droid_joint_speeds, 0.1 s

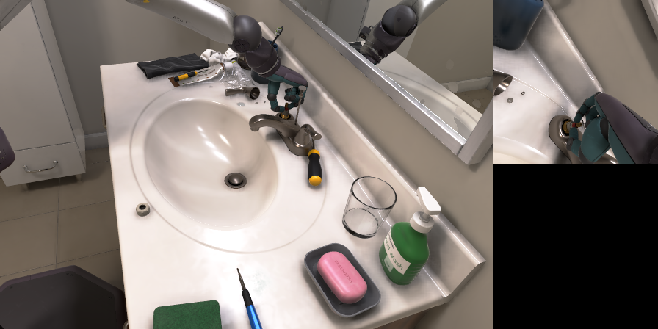R joints 13 70 -51 65 67 27 -43, 602 -464 881, -12 -22 -97, 81 -59 3, 3, tips 18 32 109, 19 55 109, 6 45 62, -10 43 56, -22 42 51. Torso joints 684. Camera -144 -673 1390, 68 28 -67, 43 -90 6

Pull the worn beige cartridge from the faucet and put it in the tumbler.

[-0.05, 0.14, -0.21, -0.17, -0.19, 0.22, 0.35, 1.00, 0.000, 0.000, 0.000, 0.000, 0.000, 0.000, 0.000, 0.000, 0.000, 0.000, 0.000, 0.000, 0.000, 0.000, 0.000, -0.002]
